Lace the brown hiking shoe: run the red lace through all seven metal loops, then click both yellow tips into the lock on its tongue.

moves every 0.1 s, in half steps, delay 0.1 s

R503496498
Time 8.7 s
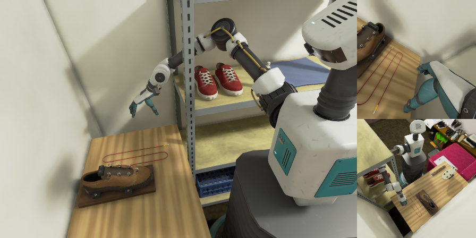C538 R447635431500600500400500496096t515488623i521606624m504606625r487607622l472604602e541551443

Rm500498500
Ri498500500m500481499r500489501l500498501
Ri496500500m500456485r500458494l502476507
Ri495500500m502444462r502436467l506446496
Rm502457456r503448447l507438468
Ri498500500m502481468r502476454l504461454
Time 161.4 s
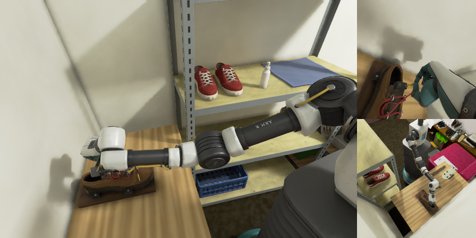C538 R409640366489595530403483518000t518538607i520551608m506544568r490541560l478541555e517608345

hold
R502498499
R500500500
R497500499
R497502502
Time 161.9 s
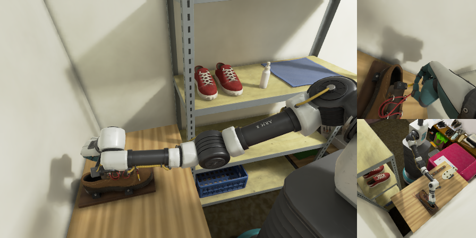C538 R408641366489595530403483518000t518538607i520551608m506544568r490541560l478541555e517608345

R497502502
R499504505
R499502505
R501502506
R502502503
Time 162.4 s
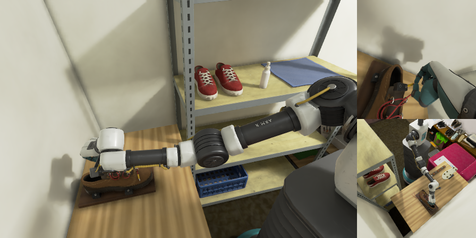C538 R407643367489595530403483518000t518538607i520551608m506544568r490541560l478541555e516606344

R504502502
R506500499
R509500495
R509502492
R509504492
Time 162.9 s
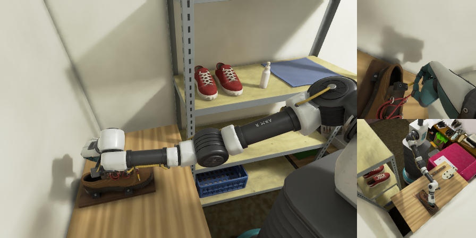C538 R407644368489595530403483518000t518538607i520551608m506544568r490541560l478541555e516606345

hold
hold
hold
hold
Rt500505498i500496497m500500499
Ri500495497r500500499l501500499
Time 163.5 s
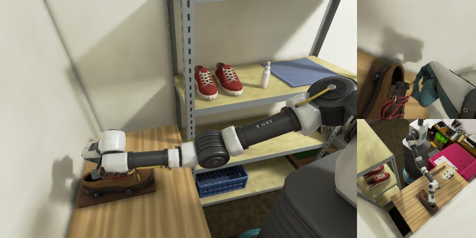C538 R408644367489595530403483518000t518538607i520551608m506544568r490541560l478541555e517607344

Rm500500498r500501498
Ri501495497m500500498l501500498
Rr500501498
R504500500m500501498
R504502500
R504506500
R506512499l500501500
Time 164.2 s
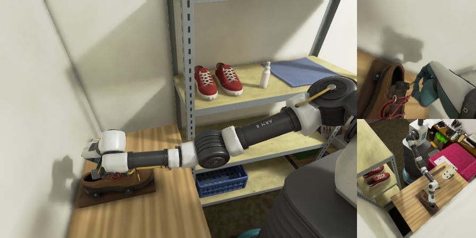C538 R408644367489595530403483518000t518538607i519551608m506545565r490542558l479541552e517607344

R506516499
R506518499t500505498
R504520500
hold
hold
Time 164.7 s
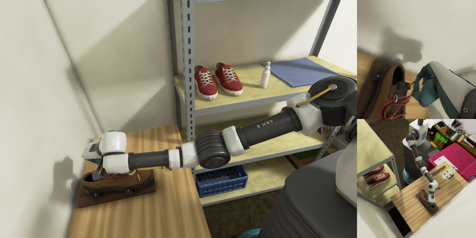C538 R408645367488595530403482518000t518539606i519552607m506545564r490542558l478542552e517607344

hold
hold
R507518500
hold
hold
hold
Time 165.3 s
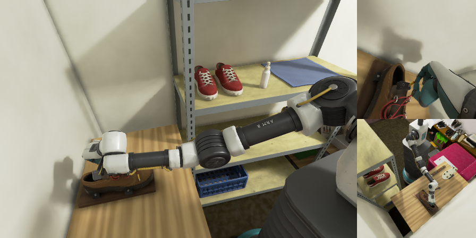C538 R408645367488595530403482518000t518539605i519552607m506545564r490542558l478542552e517607344

R507514500
R507510500
R505504501
R507498500
R508500502
R509502504
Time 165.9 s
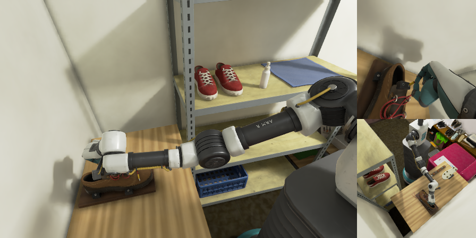C538 R408645367489595530403483518000t518539606i519552607m506545564r490542558l478542552e517608344

R508508502
R507514500
R506520499
R506524499
R504520500
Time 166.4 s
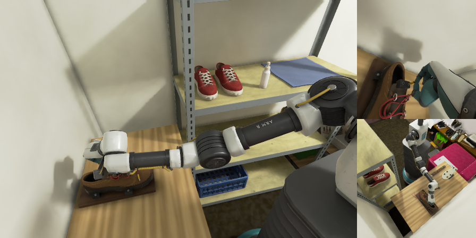C538 R409646367488595530403482518000t518539606i519552607m506545564r490542558l478542552e517609345

hold
R504518500
hold
hold
hold
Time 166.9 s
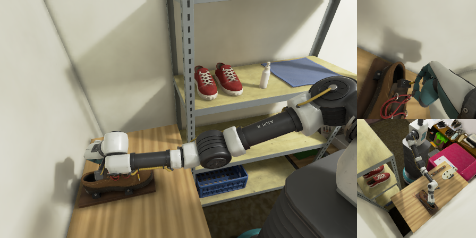C538 R408647367488595530403482518000t517539605i519551606m506545564r490542558l478542552e517609345

R506514499
R506510499
R505502497
R503496498
R503492498
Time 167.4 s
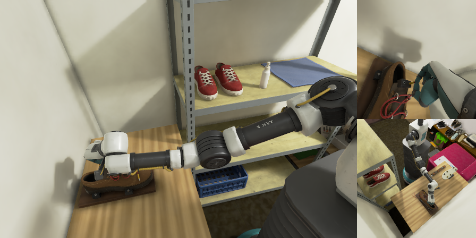C538 R409646367488595530403482518000t517539606i519551607m506545564r490542558l478542552e517609345

R504488500
hold
Rt501504498
R504492500t501503498i501497498m500499501r500500501l500499501
Rm500499502r500499502
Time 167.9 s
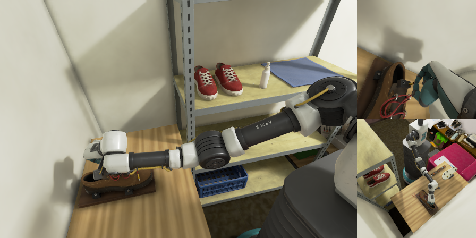C538 R409646367489595530403483518000t517538607i519551608m506545564r490542558l478542552e518609345

Rm500499503l500499502
Rt500504498i500496498
hold
Rt500505498m500500499l501500499
Ri501495497r500501499
Rt501504498i501496498r500500499
Rt500501498i500501498m500500502r500500502l500500502
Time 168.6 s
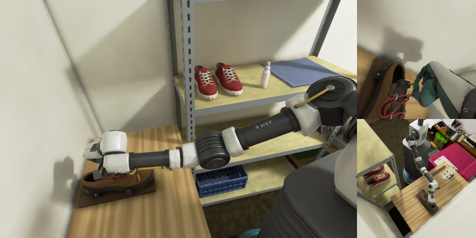C538 R409645367489595530403483518000t517538607i519551608m507544566r490542559l479540554e518609345

Rt500497499i499507499m500498504
Rt500496499i499508499m500500507r500499507l500499506
Rt500496500i499508500
Ri499504500r500498503l501499503
Rm500500502r500500501
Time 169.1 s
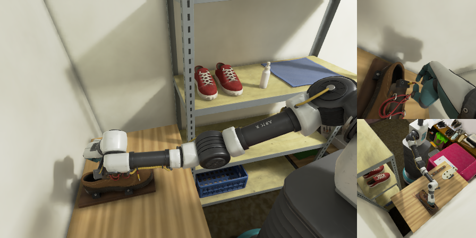C538 R409645367489595530403483518001t517535606i518559607m507543572r490541565l479539559e518609345

hold
R503492498
R505486497
R514484496501496502500
R532486495503490505500
R551496496507484508500
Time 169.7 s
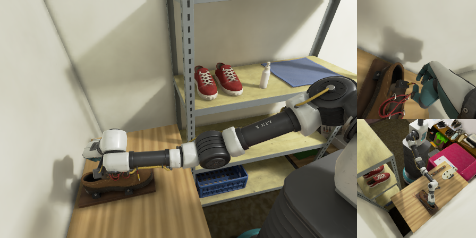C538 R409644367488595530403483517003t518534606i518561607m507543574r490540566l479539559e518610346

R567506495509478511500
R578516494512472512500
R589524494513468513500
R594528494513466513500
R590532496513468513500
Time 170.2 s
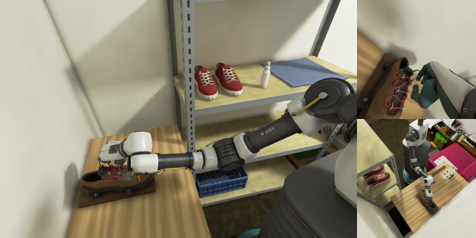C538 R424646366474590534404473497003t518534606i518561607m507543574r490540566l479539559e537631358

R581532499510472513500
R560536507507482508500
R539536512503490505500
R520528514501496502500
R511518510
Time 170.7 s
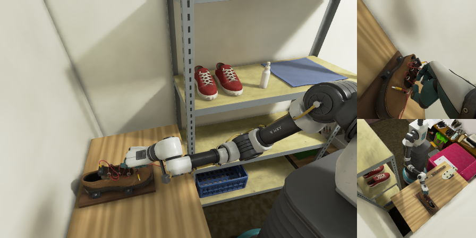C538 R441655367459585534409466476003t518534606i518561607m507543574r490540566l479539559e558639374

hold
hold
hold
hold
R500498500
hold
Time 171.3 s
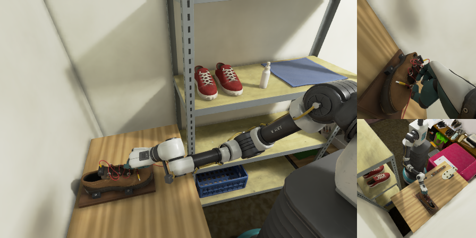C538 R442658368459585534409466475003t518534606i518561607m507543574r490540566l479539559e560639376

hold
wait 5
R501500497494498501500
R501504497485498502500
R503512498474498504500
R503516498465496504500
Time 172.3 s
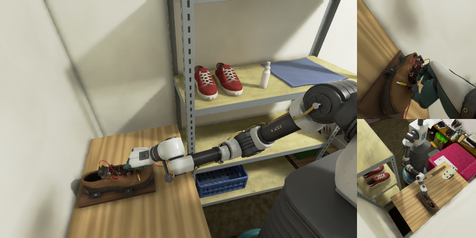C538 R441659368458586528410464477003t518534606i518561607m507543574r490540566l479539559e560638377

R506518499461496504500
R503516498461496504500
R502516496464496505500
R502514496470496504500
R503506498483498503500
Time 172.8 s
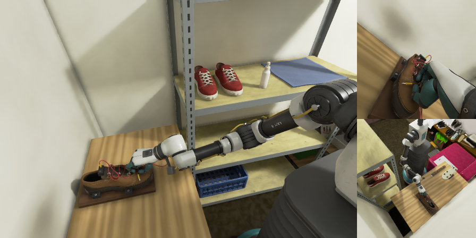C538 R442664366454589499412455487003t518534606i518561607m507543574r490540566l479539559e563635385

hold
R502498499498500501500
hold
Rt500505500i500496500
hold
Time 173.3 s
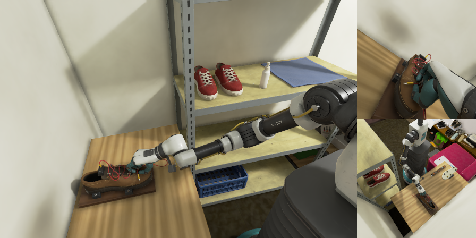C538 R442665366454588494412453489003t518534606i518561607m507543574r490540566l479539559e564635387

Ri501496500
Ri501495500
hold
Rt500496500i500496500
Ri500496500
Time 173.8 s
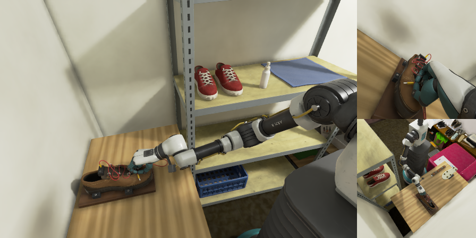C538 R442665366454588494412453489000t518539606i519554608m507543574r490540566l479539559e564635387

Ri500496500
Ri501496499
Rt500501500i500499500
Rt500504498i500498498m500500498r500500499l500500499
Rt500506498i500497498m500500497r500500497l500500497
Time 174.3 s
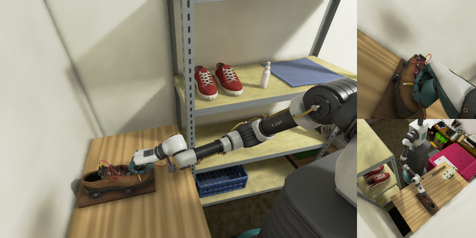C538 R442665366454588494412453489000t518535606i520550607m507543574r490540566l479539559e564635387

Rm500500497
Rm500500497r500500497
Rm500500497r500500497l501501498
Rm500500497l501501498
Ri501496498m500500497r500500497l500501498
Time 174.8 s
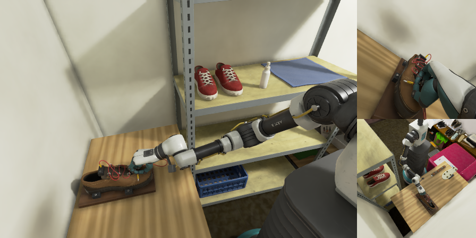C538 R442665366453588494412453489000t517537606i519550607m507543569r490540561l479540556e564635387

R501496497m500500497r500500497l500500498
R501494495m500500497r500501498l500500498
R502490492t500505498m500501498l500501498
R505484481m500501498r499501499
R508478470r499501499
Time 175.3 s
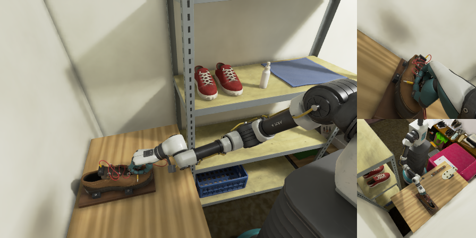C538 R442664365454588494412453489000t518537606i520550608m507544565r491541558l479541552e564635386

R508478463
R508478463r500501499
R507484473
R505488481
R504494491
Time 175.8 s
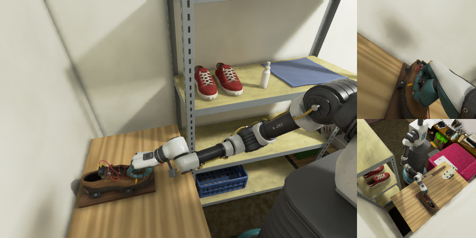C538 R443660358453588494412453489000t518537606i520550608m507544564r490542557l479541552e565637383

hold
hold
hold
hold
R500492493499498498500
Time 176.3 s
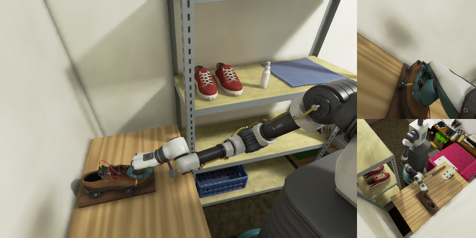C538 R444660357453588494412453489000t518537606i520550608m507544564r490542557l479541552e565638382

R501488486498496497500
R500478472495492496500
R500472461493490492500
R498464445491488489500
R497458435487484487500
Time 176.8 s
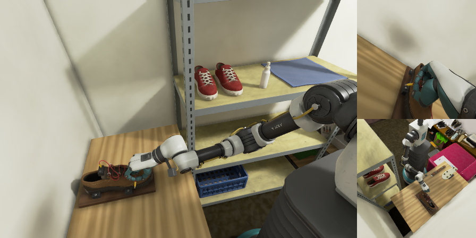C538 R443656351458590488411456486000t518537606i520550608m507544564r490542557l479541552e563637381

R496454426486482485500
R497450423486480485500
R498448422485480486500
R498450422485480486500
R498450422485482483500
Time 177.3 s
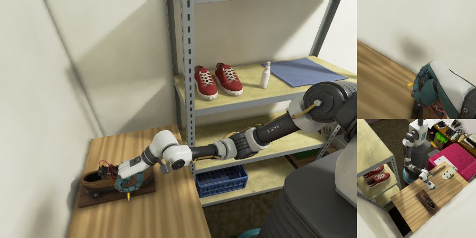C538 R443646333472592472409465476000t518537606i520550608m507544564r490542557l479541552e552636373

R498450425485482483500
R497454432487482487500
R498460441488486488500
R498468457492490491500
R497476479498498492500
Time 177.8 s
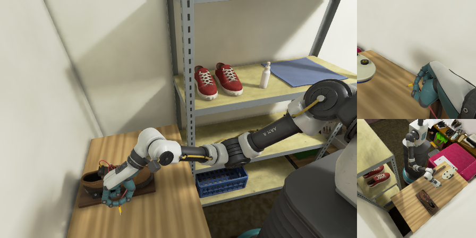C538 R442635316488591459409473467000t518537606i520550608m507544564r490542557l479541552e541633361

R489486509507506496500
R483494533514516496500
R474500559522526498500
R468502577528534497500
R463502591534538499500
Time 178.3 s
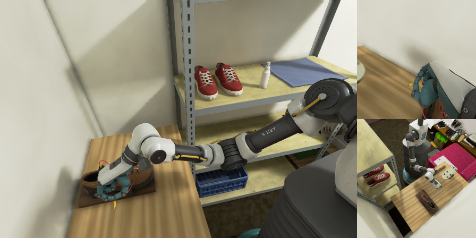C538 R437634323487594470405479475000t518537606i520550608m507544564r490542557l479541552e537631358

R460502598537542497500
R459504600537544497500
R459504596537542497500
R458506587536538498500
R457506576533532497500
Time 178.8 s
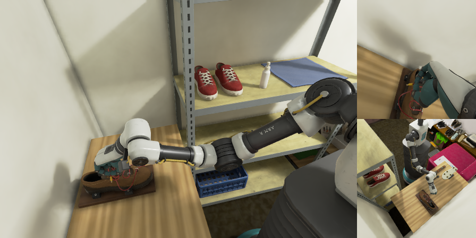C538 R427636348486599503401486504000t518537606i520550608m507544564r490542557l479541552e531626354

R456506559526524496500
R454506543519518496500
R454508525511512496500
R456508512
R463506503503502498500
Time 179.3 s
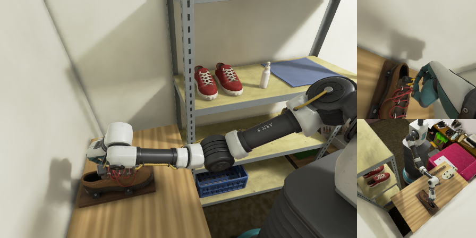C538 R416639360493598521402489518000t518537606i520550608m507544564r490542557l479541552e522616347

R472504500503500498500
R483500498
R490498499
hold
R502496499
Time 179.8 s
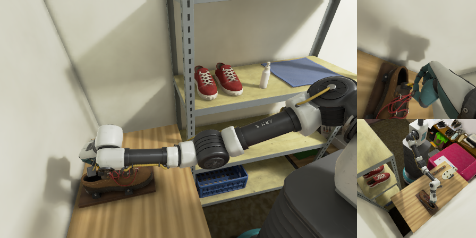C538 R410640361494597522402490518000t518537606i520550608m507544564r490542557l479541552e516606343

hold
hold
hold
hold
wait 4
R505496501
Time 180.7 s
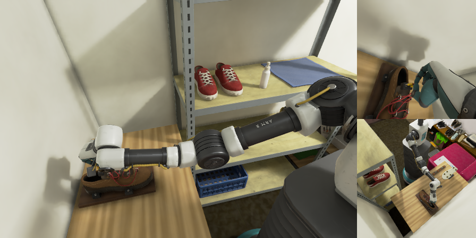C538 R410641361494597522402490518000t518537606i520550608m507544564r490542557l479541552e516606343

R504498502
R503500505
R501500506
R501502506
R501502506
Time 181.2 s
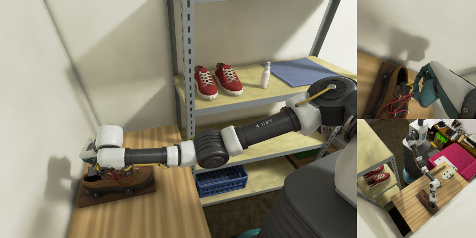C538 R410641362494597522402490518000t518537606i520550608m507544564r490542557l479541552e516606344

R500502504
R500502504
R500502504
R500502504
R502502499
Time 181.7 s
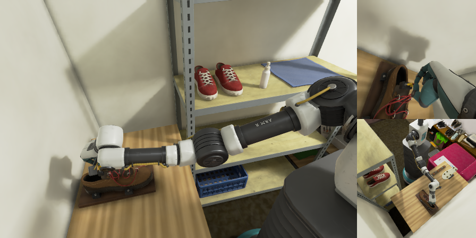C538 R409643363494597522402490518000t518537606i520550608m507544564r490542557l479541552e516605344

R504502495
R506502490
R505500488
R505500488
R507500491
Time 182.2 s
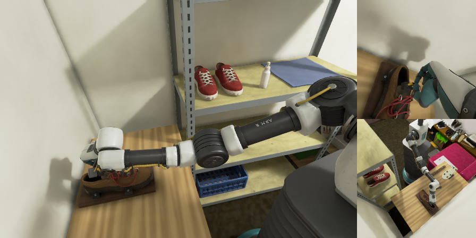C538 R409644362494597522402490518000t518537606i520550608m507544564r490542557l479541552e516605343

hold
hold
hold
hold
hold
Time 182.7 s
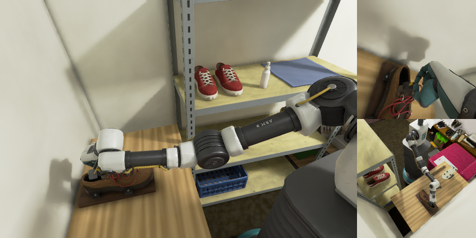C538 R409645361494597522402490518000t518537606i520550608m507544564r490542557l479541552e516606343

R503496501
hold
R504500502
R504502502
R504508502
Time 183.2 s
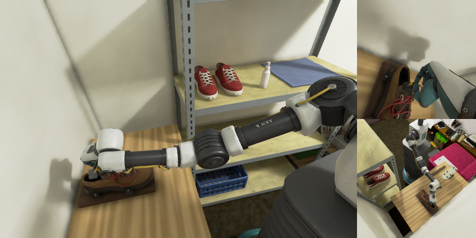C538 R409645362494597522402490518000t518537606i520550608m507544564r490542557l479541552e516606343

R504510500
R503514498
R503516498
R505516497
R505514497
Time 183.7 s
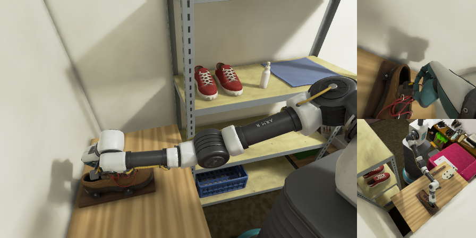C538 R409646362493597522402489518000t518538606i520550607m507544564r490542557l479541552e516606343

hold
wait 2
R504506495
R504500495
R504494495
R504492495
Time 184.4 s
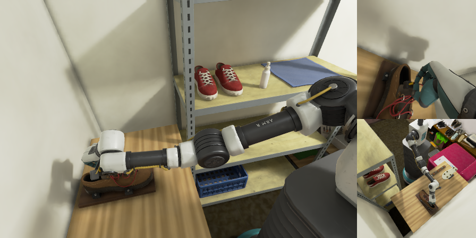C538 R409647362493597522402489518000t518538606i520550607m507544564r490542557l479541552e516605343

R505496497
R504496500
hold
hold
hold
